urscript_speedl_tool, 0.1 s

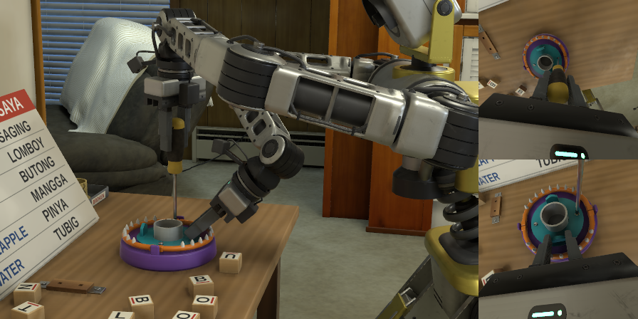R -74 470 1333, -72 68 14, 19 0 98, 26. L -115 324 1386, -4 100 3, 65 0 76, 31. Base. Camera 522, 0 25 97, 100 -1 0

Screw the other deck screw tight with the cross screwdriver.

speedl(in_tool([0.000, 0.000, 0.000, 0.00, 0.00, 0.00]), a=5) # right
rq_move(217) # right
speedl(in_tool([0.000, 0.001, 0.000, 0.08, 0.02, -1.92]), a=5) # left
rq_move(205) # left
set_base([0.000, 0.000, 0.00])
